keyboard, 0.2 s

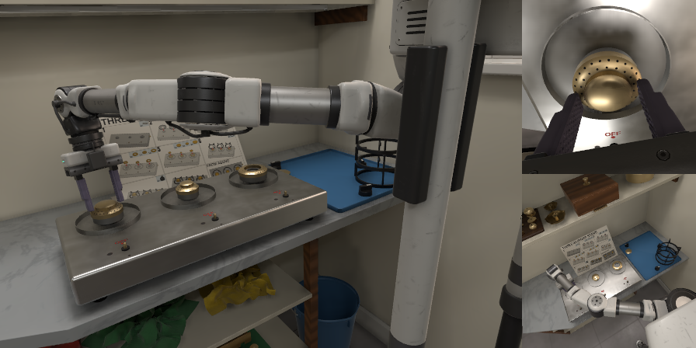R -369 320 737, 14 98 -15, 75 -1 66, 56. Base. Camera 1269, -2 35 94, 100 6 0

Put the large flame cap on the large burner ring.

> d8 r25 w8 q1
